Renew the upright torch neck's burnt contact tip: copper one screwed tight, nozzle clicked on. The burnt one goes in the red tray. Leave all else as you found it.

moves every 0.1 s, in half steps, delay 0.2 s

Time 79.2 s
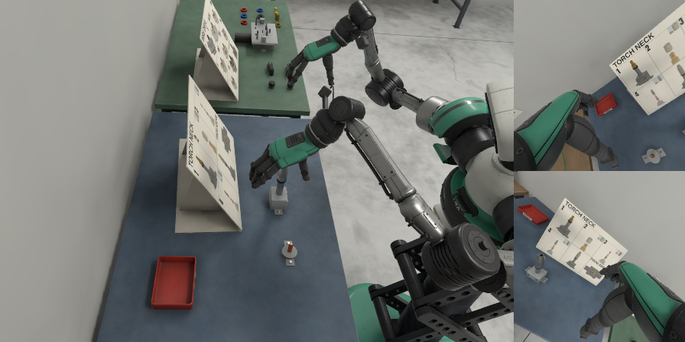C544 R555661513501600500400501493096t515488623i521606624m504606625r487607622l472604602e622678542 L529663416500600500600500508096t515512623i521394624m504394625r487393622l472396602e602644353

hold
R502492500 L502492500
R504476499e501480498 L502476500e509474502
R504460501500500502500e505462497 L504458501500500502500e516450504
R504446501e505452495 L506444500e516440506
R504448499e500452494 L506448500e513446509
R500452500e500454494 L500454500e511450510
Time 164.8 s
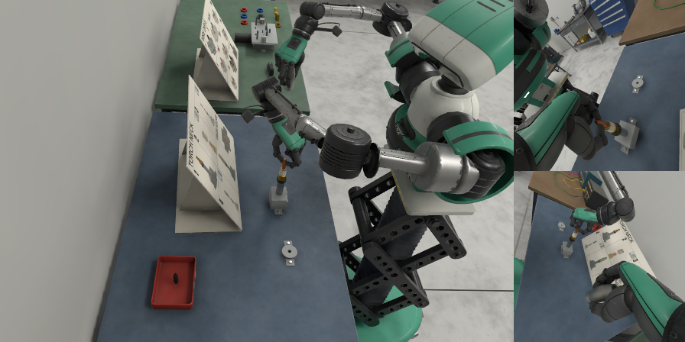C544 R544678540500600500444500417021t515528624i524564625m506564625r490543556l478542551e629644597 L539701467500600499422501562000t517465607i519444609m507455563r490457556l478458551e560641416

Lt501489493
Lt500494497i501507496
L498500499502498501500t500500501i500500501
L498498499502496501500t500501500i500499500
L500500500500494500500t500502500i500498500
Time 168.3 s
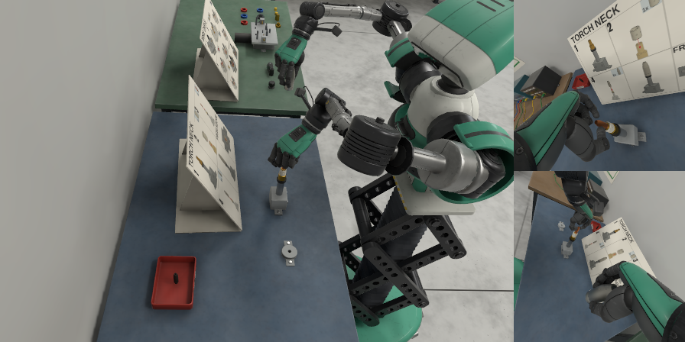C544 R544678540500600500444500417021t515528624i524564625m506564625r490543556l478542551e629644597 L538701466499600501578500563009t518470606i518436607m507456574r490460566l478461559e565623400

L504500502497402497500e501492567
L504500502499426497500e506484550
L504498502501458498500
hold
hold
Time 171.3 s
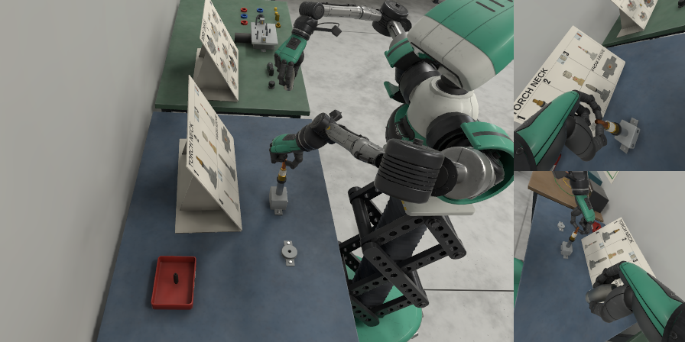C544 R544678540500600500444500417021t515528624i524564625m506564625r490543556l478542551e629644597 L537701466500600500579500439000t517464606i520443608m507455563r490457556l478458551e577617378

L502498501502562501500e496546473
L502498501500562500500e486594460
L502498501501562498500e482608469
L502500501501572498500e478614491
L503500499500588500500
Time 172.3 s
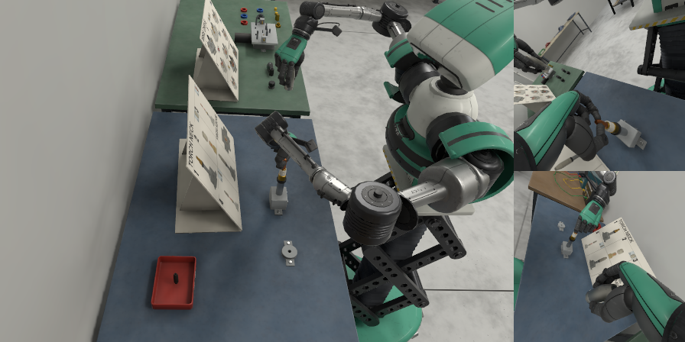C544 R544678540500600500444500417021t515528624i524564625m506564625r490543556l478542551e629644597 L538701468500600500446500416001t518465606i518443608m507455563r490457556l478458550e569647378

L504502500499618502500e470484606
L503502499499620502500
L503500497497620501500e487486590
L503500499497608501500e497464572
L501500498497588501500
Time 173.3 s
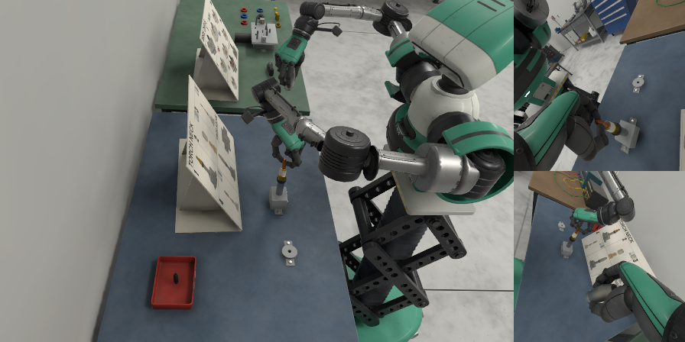C544 R544678540500600500444500417021t515528624i524564625m506564625r490543556l478542551e629644597 L539701467501600500421500562001t519465606i519443608m507455563r490457556l478458550e560643415

Lt500494497i501507496
L500500500500498500500t500499500i500501500
L500500500500496500500t500501500i500499500
L500500500500494500500t500502500i500498500
L500500500500490500500t500502500i500498500
L500500500500482500500t500503500i499497500
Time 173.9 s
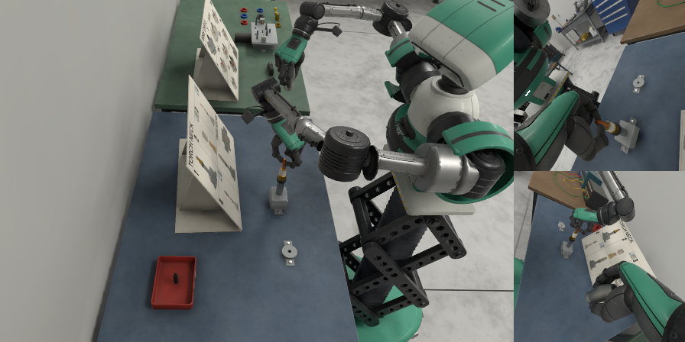C544 R544678540500600500444500417021t515528624i524564625m506564625r490543556l478542551e629644597 L539701467501600500420500560002t519466606i518442608m507455563r490457556l478458550e560643415

L500500500500462500500t500504500i499496500e499502487
L498500499500440500500t500501500i500496500m500501504r500502504l500501503
L498500499502414501500m500502507e503502450
L499498497502394501500t499499500m500502507r500502507l501502506
L499498497500384500500t499500500m499500506r500500504l500501503
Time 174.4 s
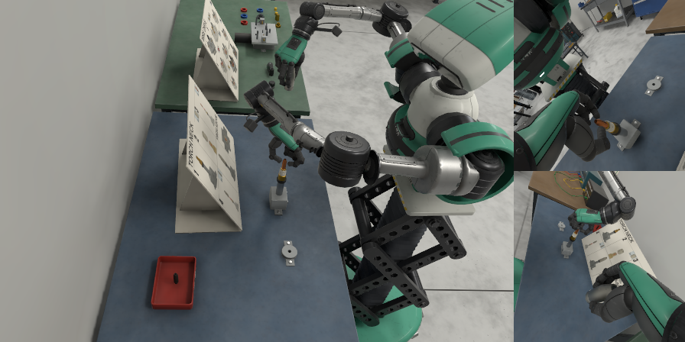C544 R544678540500600500444500417021t515528624i524564625m506564625r490543556l478542551e629644597 L538702468500600500404500528008t519470606i518437608m507456565r490458558l478459552e560644412

L499500497501382498500m499499504r500500504e521504401
L499498497502382501500m500499503l500500502
L499498497502382501500r500500502e541482394
L499496497504380502500m500500501
L500498496504384502500r500501501l501500501e552460415
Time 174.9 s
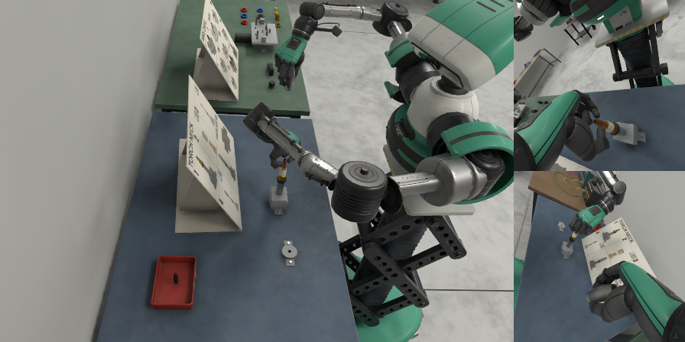C544 R544678540500600500444500417021t515528624i524564625m506564625r490543556l478542551e629644597 L538702467500600499428499430008t518470606i518436608m506456574r490459564l478460557e564644389

L503498497504398502500l501500501
L503498499502410501500r500501501
L502498501502420501500l500501501e527426492
L502498501502430501500e523408512
L503498499502438501500
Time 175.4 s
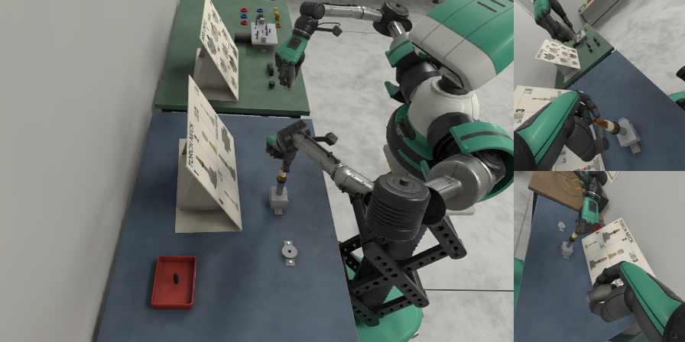C544 R544678540500600500444500417021t515528624i524564625m506564625r490543556l478542551e629644597 L538702467501600499516499401008t518470606i518436608m506457574r490460566l479460559e575633371

Rt502518494i498491497 L503500497500440500500e512444524
L504500500498438499500e500490506
L502500501500426500500e485536494
L498496499502414501500e475546503
L498498499502402501500
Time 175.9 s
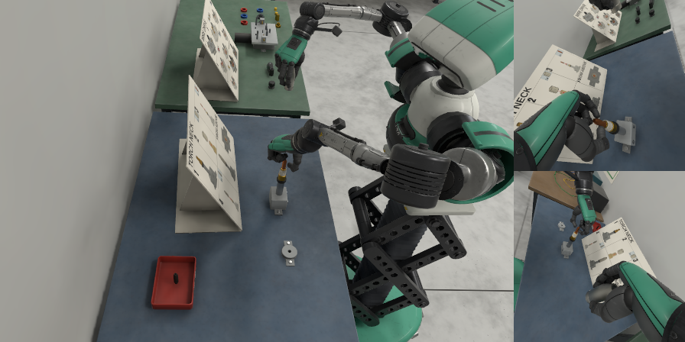C544 R544678540500600500444500417021t515529624i523565625m506564625r490543556l478542551e629644597 L538702466501600499568499426008t518470606i518436608m506457574r490460566l479461559e578618375

L500498500500390500500e459494574
L501498503498382499500
L501498503498380499500e458494608
L504500502498380499500
L504500500498380499500e471516605
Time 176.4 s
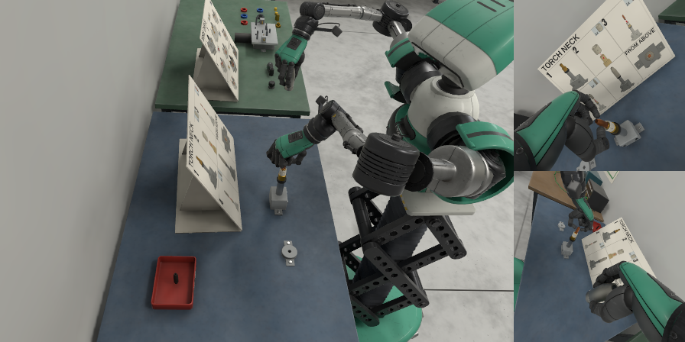C544 R544678540500600500444500417021t515529624i523565625m506565625r490543556l478542551e629644597 L538701466501600501599499514008t518470606i518436608m506457574r490460566l479461559e570622386

L504500500497382497500e481512596
L504500502497382497500
L504500502497392497500e492516568
L504502502499412497500e500500554
L502500501500442500500e504490532
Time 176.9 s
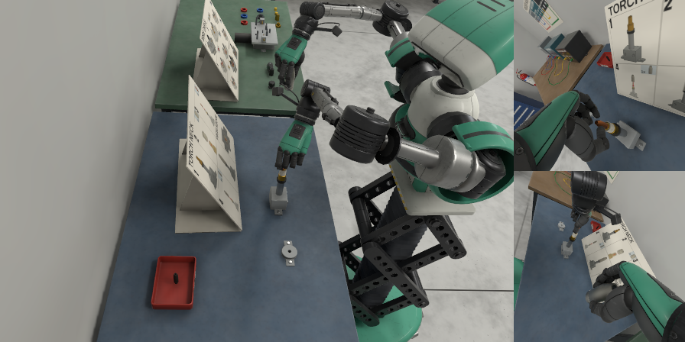C544 R544678540500600500444500417021t515529624i523565625m506565625r490543556l478542551e629644597 L539701466500600501535500594008t518470606i518436608m506457574r490460566l479461559e563625411

L502498501500474500500
hold
L503500499
hold
L502500501501500498500t500495500i500506499
L502502501
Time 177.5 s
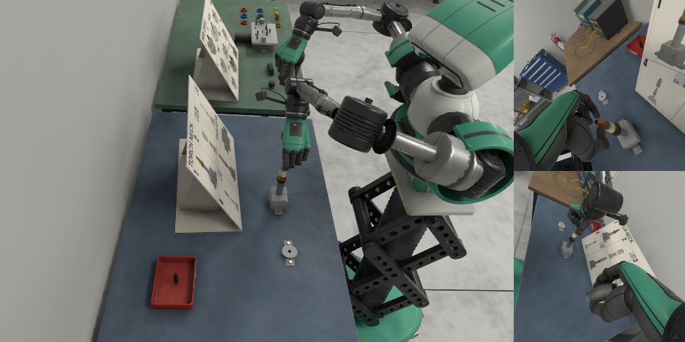C544 R544678540500600500444500417021t515529624i523565625m506565625r490543556l478542551e629644597 L539701467500600500500500600008t518470606i518436608m506457574r490460566l479461559e563625418

Li501505500
L501500498500502500500t500503500i501505500
L501500498t500501499i500502499
L500500500500502500500t501495497i501506496m500500498r500500498l500499498
L500500500500502500500t501489495i502509494m500500497r500500497l501500497
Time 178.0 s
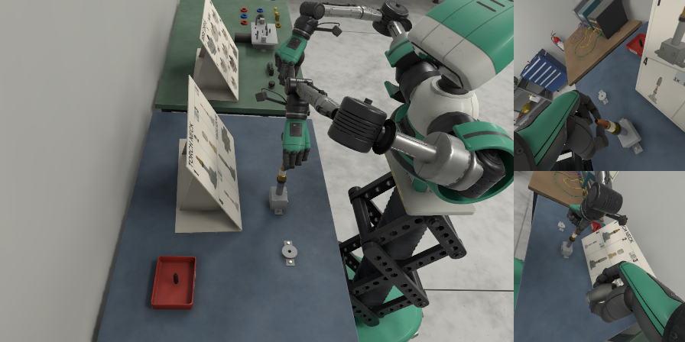C544 R544678540500600500444500417021t515529624i523565625m506565625r490543556l478542551e629644597 L539701467500600500500500600002t518467606i519442608m506457574r490460566l479461559e563625418

L500500500500504500500i502510494m500500497l501499497
L500498500500508500500t501489495i502512494m500500497r500500497l501499497
L500498500500514500500m500500497r500500497
L500500500500528500500m500500497r500500497l500500498
L500500500500548500500m500500497r500500497l500500498
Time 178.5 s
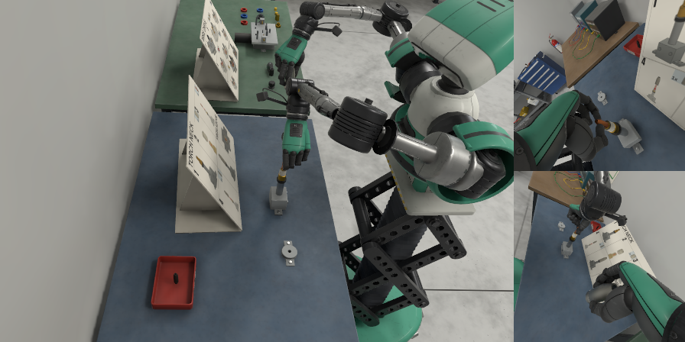C544 R544678540500600500444500417021t515529624i523565625m506565625r490543556l478542551e629644597 L539702467500600500504500600000t517465606i519443607m506457570r491460563l479460556e563625418

L500500500500572500500e509474473
L498500499502596501500m500500497r499499497l500499498
L498500499502612501500e517468436
L497500501500618500500
L499500502500618500500t502489494m500499498r500499499l500499499e526482409
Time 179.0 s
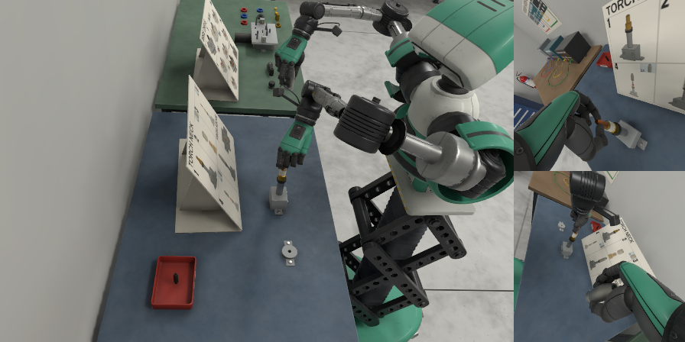C544 R544678540500600500444500417021t515529624i523565625m506565625r490543556l478542551e629644597 L539702466500600500555500584000t517465606i519443608m506456566r490460558l479460553e565620411

L499500502500618500500
L501500503500618500500e535502398
L501500503500618500500m500499499r500498499
L501500503500608500500e535510424
Rt501517495i499490497m499493497 L504500502500588500500e528496457
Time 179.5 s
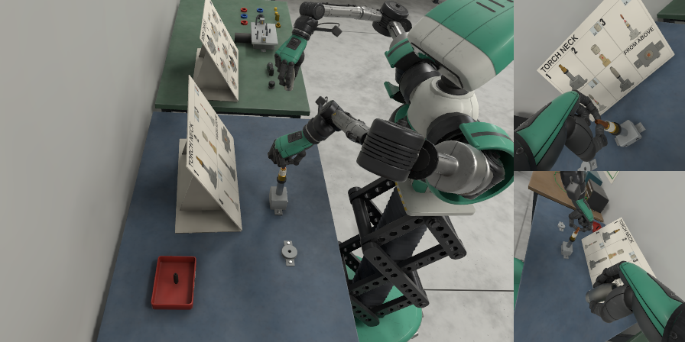C544 R544678540500600500444500417021t515529624i523565625m506565625r490543556l478542551e629644597 L538702466501600500600499491001t517465606i518443608m506455563r490459557l478458551e572616387

L504500502501572498500
L504502501501566498500
L504500501503564499500e502524479
L504500502502562501500e491568468
L502500501500560500500e487596462
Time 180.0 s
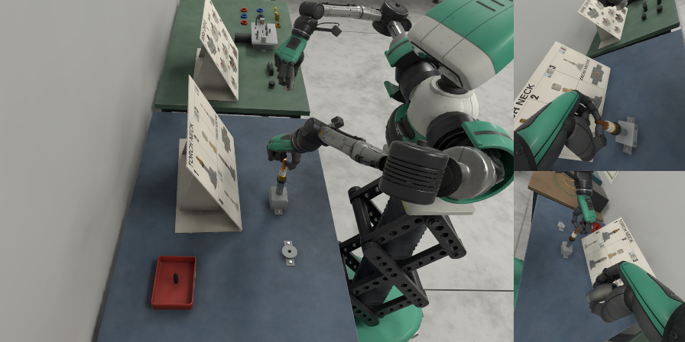C544 R544678540500600500444500417021t515529624i524565625m505564625r490543556l478542551e629644597 L537702467500600499562499422001t516465606i518443608m506455562r490457556l478458551e578617376

Re500498500 L502500501499566497500e481610477
L502500501499580497500e477610499
L503500499501596498500
L503502499500608500500
L503502499500614500500
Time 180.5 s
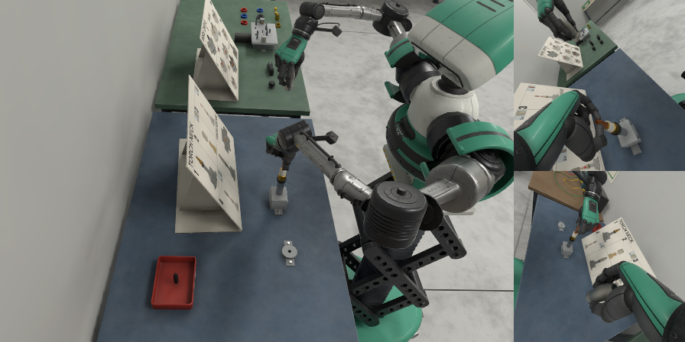C544 R544678540500600500444500417021t515529624i524565625m505564625r490543556l478542551e629644597 L537702467500600499504499400001t517465606i518443608m506455562r490457556l478458551e574640370

L503502499500618500500e454518593
L503502499500618500500
L503502499497618501500e465490609
L503502499497618501500
L503502499499618502500e486482594
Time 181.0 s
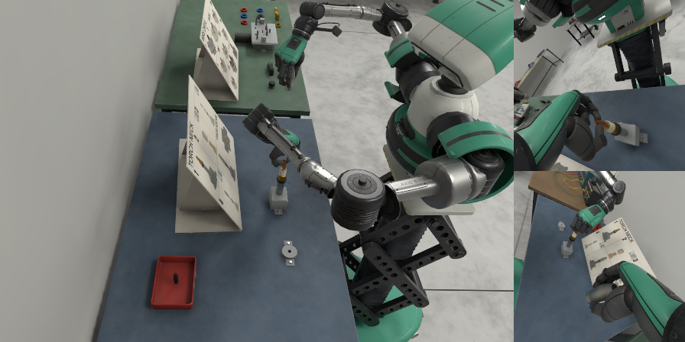C544 R544678540500600500444500417021t515529624i524565625m505564625r490543556l478542551e629644597 L538702468501600501416501446001t517465606i518443608m506455562r490457556l478458551e563649391

L501502498499616502500e493468581
L501502498499600502500e499462562
L501502498497578501500
L499500497497544501500
L498500499499516502500
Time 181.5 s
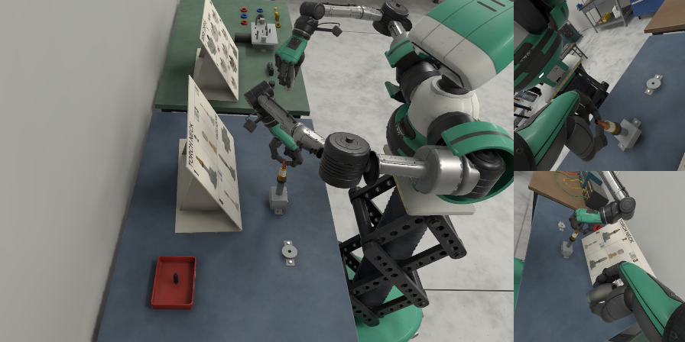C544 R544678540500600500444500417021t515529624i524565625m505564625r490543556l478542551e629644597 L539702468501600501410501544001t517465606i519443608m506455562r490457556l478458551e560643413

hold
hold
Lt501494497i501507496
Lt500499500i500501500
L498500499500496500500t500501500i500499500
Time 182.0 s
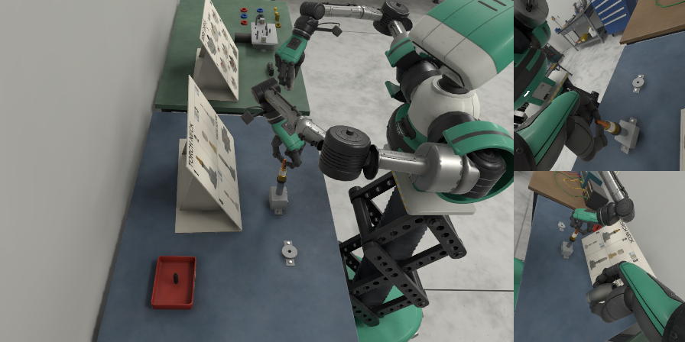C544 R544678540500600500444500417021t515529624i524565625m505564625r490543556l478542551e629643597 L539702468501600500421501561001t517465606i518443608m506455562r490457556l478458551e560642416

L498502499500494500500t500502500i500498500
L498502499500490500500t500503500i500498500
L500500500500482500500t500503500i500498500
L500498500500462500500t500503500i499497500
L500500500500440500500t500501500i499497499m500500501e500502472
L500500500500414500500t501500500i500497499m500501505r500501502l500500503
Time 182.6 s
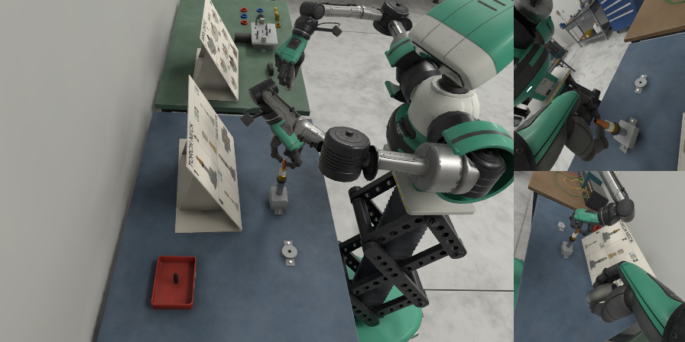C544 R544678540500600500444500417021t515529624i524565625m505564625r490543556l478542551e629643597 L539702468501600500416501555006t517468606i518440608m506455562r490457556l478458551e560643415

L498500499500394500500i500498500m500501506r500502506l501502505
L499498497502384501500m500500506r500501504l500501503e511506409
L497498497502380501500m500500506r500503504l501502505
L499496497502380501500t500500501m500501505r500502504l500501504e530492394
L499496497502380501500m500500502l501501503e540480395
